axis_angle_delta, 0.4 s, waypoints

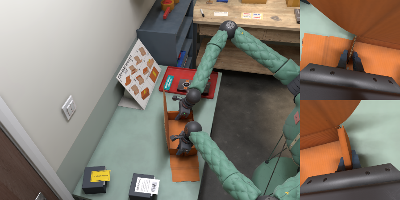R 814 -157 21, 48 1 -88, 2 -100 0, 13. L 813 108 45, 37 0 -93, 0 -100 0, 18. Base. Camera 817 922 1320, 10 -69 -72, -99 -4 -10

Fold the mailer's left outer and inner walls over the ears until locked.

right position: -0.1 -0.1 -0.2; rotation: 0.06 -0.98 -0.19 1.6; gripper: 0.3
left position: -2.0 5.0 5.5; rotation: -0.24 0.97 0.00 20.6; gripper: 1.2
base: 0.0 0.0 0.1
